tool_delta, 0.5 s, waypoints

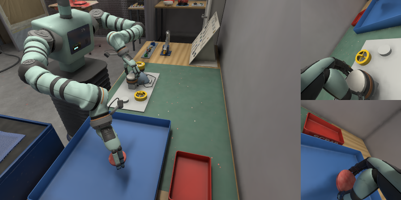R -121 481 321, 0 100 1, 46 1 -89, 51, tips 12 10 104, 18 75 108, 3 72 105. L -117 475 824, 0 100 0, -82 0 57, 51, tips 12 -7 105, 18 -72 106, 4 -71 105. Base. Camera 1410, -2 62 78, 100 3 0

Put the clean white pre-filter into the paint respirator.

R501500500500500499485t500509499i500502499m501492499 L500499491501500500512t500507500i500493500m500492500 B500500500
